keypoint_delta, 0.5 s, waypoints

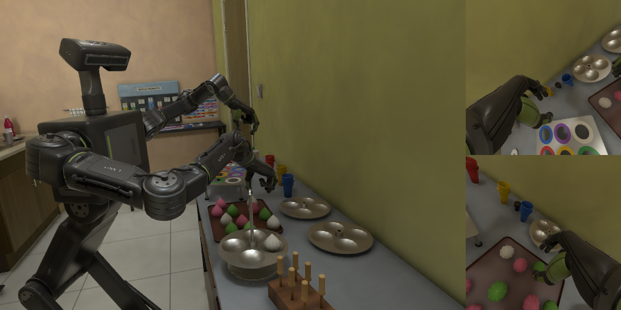R 65 371 930, -8 98 19, 94 1 33, 50, tips 15 15 125, 24 79 126, 6 79 126, -10 41 65, -21 39 59. L 40 211 1159, 0 100 -1, -99 0 -11, 35, tips 15 -22 124, 24 -71 125, 6 -72 126, -10 -41 66, -21 -39 59. Base. Camera 479, -2 25 97, 100 7 0

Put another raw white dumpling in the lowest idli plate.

R477522588498500502508499500t500500500i500500500m500500500r500500500l500500499 L500500500505500500496500499t501500500i500500500m500500500r500500499l500500499 B500500500
